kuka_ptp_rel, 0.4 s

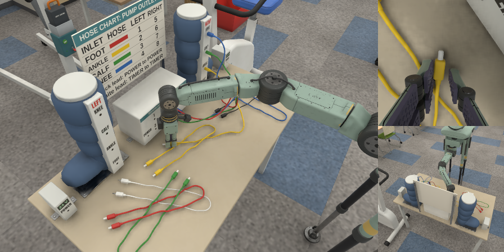R joints 4 92 -99 51 97 -84 -3, 866 242 25, 1 1 -100, 75 -66 0, 21. Torso joints 619. Base. Camera 411 758 913, 37 -54 -76, -81 -59 2

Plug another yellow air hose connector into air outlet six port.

PTP_REL {A1 11.00, A2 0.46, A3 0.28, A4 17.78, A5 -2.71, A6 13.25, A7 7.09}
SET_torso({t1 -2.4})
